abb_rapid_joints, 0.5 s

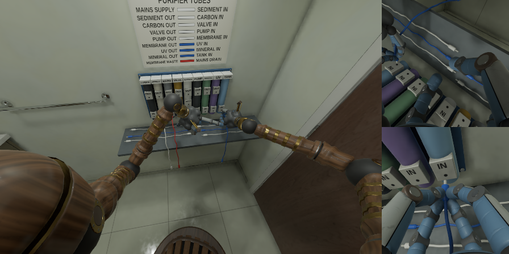R joints 40 75 -102 98 14 -32 -141, 896 -23 993, 78 47 -41, -7 -60 -80, 8, tips 0 -14 179, 15 1 180, 0 14 179, -13 0 179. L joints 40 38 -52 125 44 -105 41, 681 123 1040, 44 -35 -83, -89 -5 -45, 25, tips 0 22 179, 146 0 157, 0 -22 178, -146 0 157. Torso joints 337. Base. Head 15 44. Camera 117 21 1586, 69 19 -70, 26 -97 0
T_ROB_R: MoveAbsJ [40.0,75.4,-102.1,97.6,14.5,-31.9,-140.6], vmax, fine, tool0;
T_ROB_R: g_MoveTo 8.0;
T_ROB_R: Set_thumb [0.0,-13.9,179.0];
T_ROB_R: Set_index [14.6,0.7,179.6];
T_ROB_R: Set_middle [-0.2,13.8,179.4];
T_ROB_R: Set_ring [-13.4,0.2,178.9];
T_ROB_L: MoveAbsJ [40.2,38.2,-52.1,124.8,44.2,-105.1,41.4], vmax, fine, tool0;
T_ROB_L: g_MoveTo 24.5;
T_ROB_L: Set_thumb [0.0,22.2,178.7];
T_ROB_L: Set_index [145.6,0.0,157.4];
T_ROB_L: Set_middle [-0.2,-21.9,178.5];
T_ROB_L: Set_ring [-146.2,0.0,157.4];
Set_torso [337.5];
Set_base [0.0,0.0,0.0];
Set_head [15.1,43.9];

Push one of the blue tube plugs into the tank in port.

T_ROB_R: MoveAbsJ [38.9,75.1,-101.5,95.8,14.0,-31.7,-140.3], vmax, fine, tool0;
T_ROB_R: g_MoveTo 0.0;
T_ROB_R: Set_thumb [0.0,1.1,170.7];
T_ROB_R: Set_index [-8.6,-0.4,165.5];
T_ROB_R: Set_middle [-0.2,-8.7,166.0];
T_ROB_R: Set_ring [7.8,0.0,165.8];
T_ROB_L: Set_thumb [0.0,22.7,178.6];
T_ROB_L: Set_index [145.1,0.0,157.9];
T_ROB_L: Set_middle [0.1,-21.7,178.1];
T_ROB_L: Set_ring [-146.2,0.0,157.5];
Set_base [-0.1,-0.1,0.0];
Set_head [15.0,43.9];
